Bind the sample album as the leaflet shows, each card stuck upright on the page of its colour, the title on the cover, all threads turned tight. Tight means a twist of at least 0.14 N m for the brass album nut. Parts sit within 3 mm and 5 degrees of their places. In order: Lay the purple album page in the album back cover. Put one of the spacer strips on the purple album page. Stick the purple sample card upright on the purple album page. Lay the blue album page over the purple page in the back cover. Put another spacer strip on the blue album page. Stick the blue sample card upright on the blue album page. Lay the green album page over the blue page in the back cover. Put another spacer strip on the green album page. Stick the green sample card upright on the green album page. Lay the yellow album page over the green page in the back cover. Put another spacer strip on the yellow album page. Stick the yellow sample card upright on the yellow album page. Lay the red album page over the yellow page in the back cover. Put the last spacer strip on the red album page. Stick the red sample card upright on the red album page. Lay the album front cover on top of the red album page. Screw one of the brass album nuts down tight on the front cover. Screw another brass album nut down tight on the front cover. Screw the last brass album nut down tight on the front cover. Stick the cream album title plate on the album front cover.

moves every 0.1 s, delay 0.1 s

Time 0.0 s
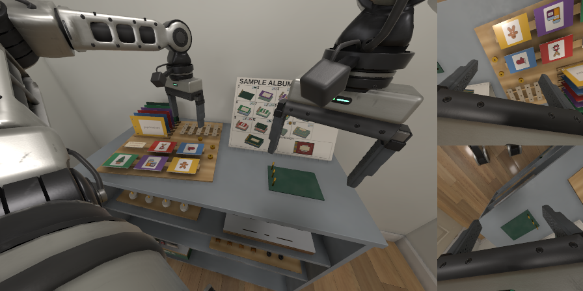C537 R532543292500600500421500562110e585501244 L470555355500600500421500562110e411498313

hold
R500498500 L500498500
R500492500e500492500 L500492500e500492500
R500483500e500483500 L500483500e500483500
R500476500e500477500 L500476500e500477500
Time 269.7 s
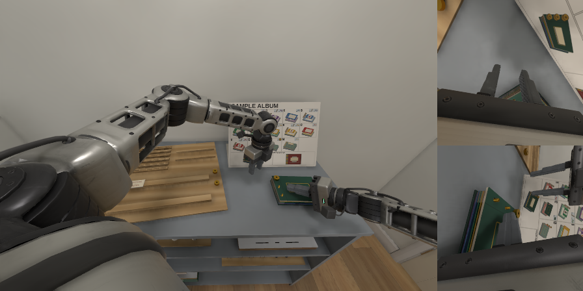C537 R565612333437546562467411532000e597542241 L523610353501600500580500560036e456534337

R531499498497500498500 L443498513
R525499499498500498500 L448499512500499500500
R517499500e500501501 L454499511e462496493
R508500500499501499500 L462499509499499501500
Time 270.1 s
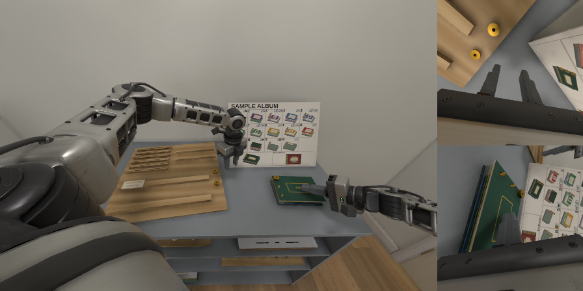C537 R575611332438550561464413535000e597541241 L501609359501600501579499561036e436532335

R503500500 L470499507
R500500500500500500500 L480499504
L488500502
L495500502
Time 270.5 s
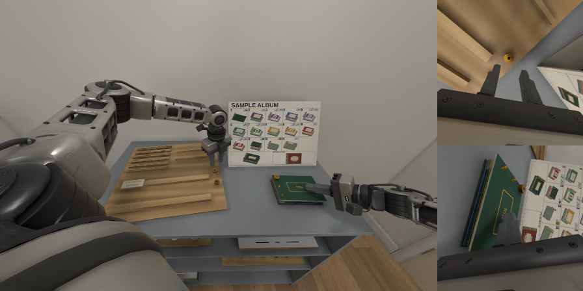C537 R576611332439550561464414535000e597541241 L492608360500600500579500562036e429532333

hold
hold
hold
L500503500
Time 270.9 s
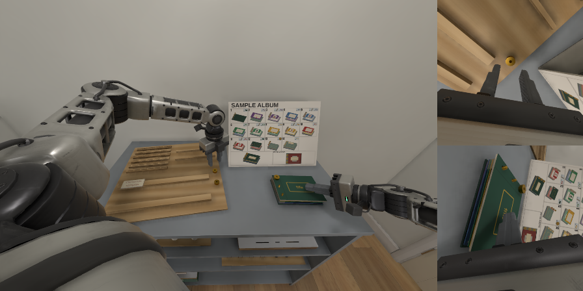C537 R576611332439550561464413535000e597541241 L491608361500600500579500562036e428532333

L500507500
L500513500
L500518500
L500521500501500500500
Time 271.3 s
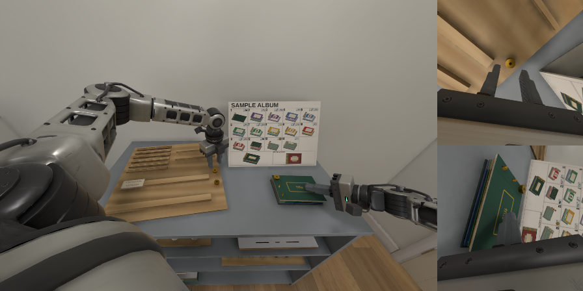C537 R576611332439550561464413535000e597541241 L491613361500600500579501562036e429533333

L501521501
L500518500
L500514500
L500509500
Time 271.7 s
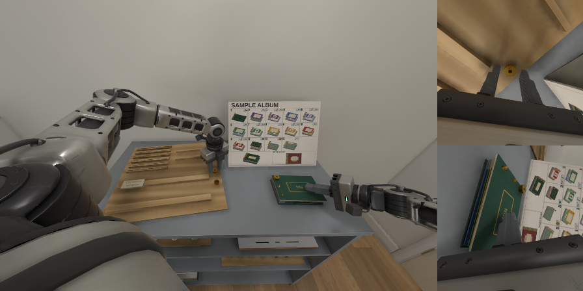C537 R576611332439550561464413535000e597541241 L491621361500600500579500562036e431536334

L500505500
L500502500
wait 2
L500500500500500500481
hold
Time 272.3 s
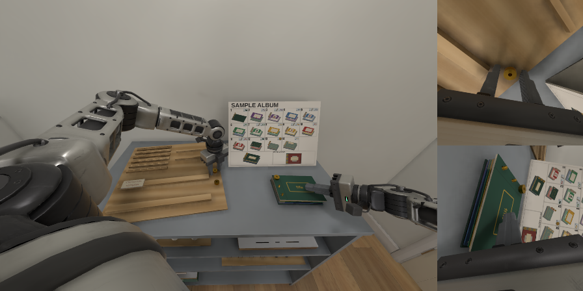C537 R576611332439550561464413535000e597541241 L491622361500600501579500562036e432537334

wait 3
L500500500500500500495
hold
hold
L500493500
L501486500e498490500
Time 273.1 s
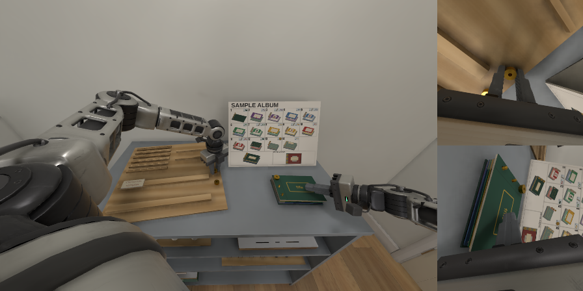C537 R576611332439550561464413535000e597541241 L491622361500600500579500562020e431537333

L504477498500496500500
L508473496500489500500
L518475491500477500500
L527481487500466500500
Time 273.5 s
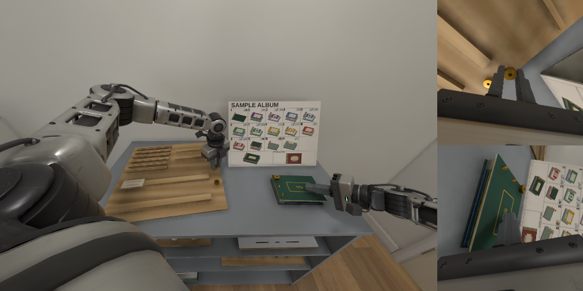C537 R576610332439550561464413535000e597541241 L495611359500600501567499574020e432532334

L533486484500459500500
L535488484500457500500e525493505
L535490484500456500500
L535492484500456500500
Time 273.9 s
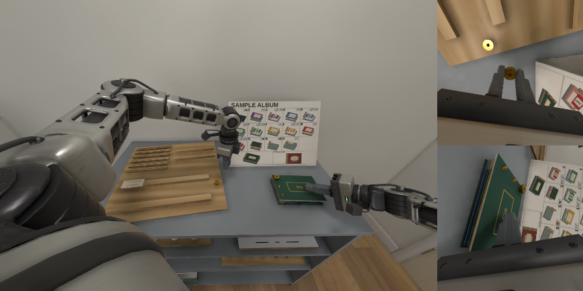C537 R576610332439550561464413535000e597541241 L509606353499600501512500599020e442530336

L536494483500456499500
L536496483500456499500e530497501
L536498483500456499500
L536499483500456500500
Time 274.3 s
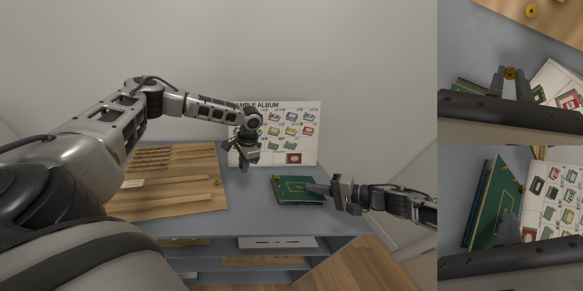C537 R576610332439550561464413535000e597540241 L525603345500600500450500587020e456529337

L536499482500456500500
L536500483500456500500e533500495
L531505485500456499500e532500494
L525510488500457499500
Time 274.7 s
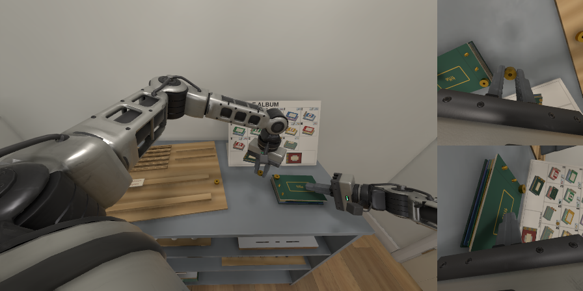C537 R576610332439550561464413535000e597541241 L538604339500600500412500547020e470530335

L514516493500464500500
L506518498500473500500
L500514500500485500500
hold
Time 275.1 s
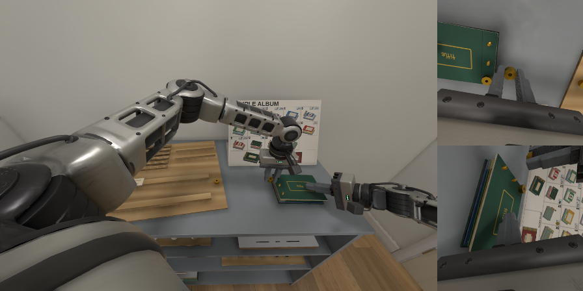C537 R576609332439550561464413535000e597539241 L543609336500600500400500502020e475532333

L500500500501499500500
hold
L500499500500500500500
hold
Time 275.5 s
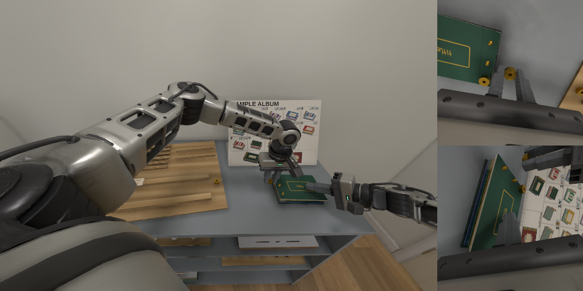C537 R576609332439550561464413535000e597539241 L543610336500600500400500499020e475532333

L501500500500497500500
L502500500500492500500
L504500500500485500500
L506500501500479500500
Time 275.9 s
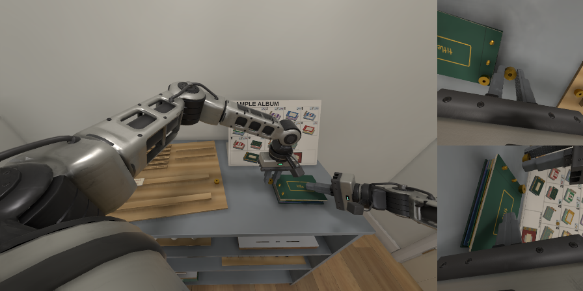C537 R576609332439550561464413535000e597539241 L544609336500600500401500488020e475532333

L507501500500475500500
L508501500500473500500
L508500500500473500500e507498498
L508500500500473499500e507497498
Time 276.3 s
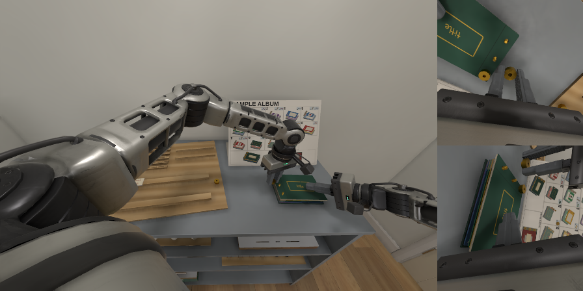C537 R576609332439550561464413535000e597539241 L547610336500600499413499451020e479533332

L508500501501472499500
L507500501500472500500
L507500500500472500500
L508500500500472500500
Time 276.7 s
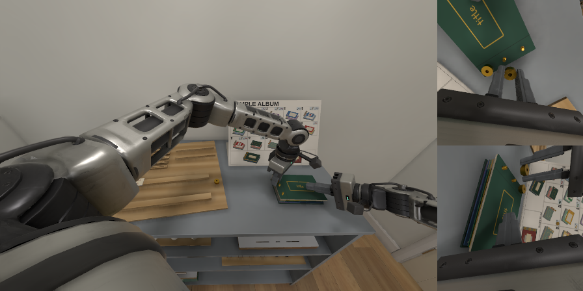C537 R576609332439550561464413535000e597539241 L550610337500600500439500421020e482533331

L508500501500472500500
L507501500500473500500e509498497
L506502500500478500500
L505503501500484500500
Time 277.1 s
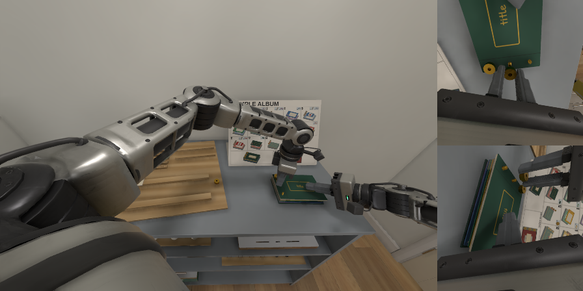C537 R576609332439550561464413535000e597539241 L553610337500600500473500404020e485533329

L502503500500491500500
L500504500
hold
L500501500500500500500
